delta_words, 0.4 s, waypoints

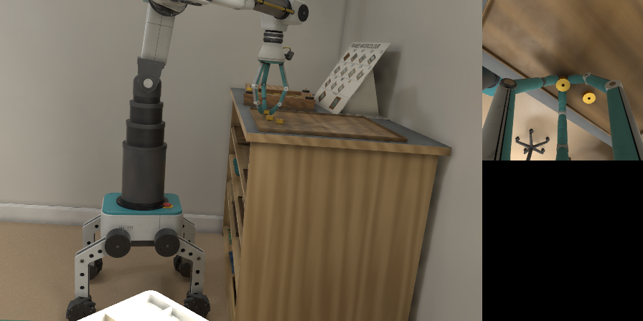R 93 189 1473, 0 100 -1, 21 0 -98, 19, tips 0 -15 199, 13 9 200, -15 8 199. Base. Camera 1016, 2 23 97, 100 -8 0

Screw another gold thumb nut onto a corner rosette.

R right 5 up 58 away 7 tipaway 0 close 14t500510497i487491495m512494496 B500500500
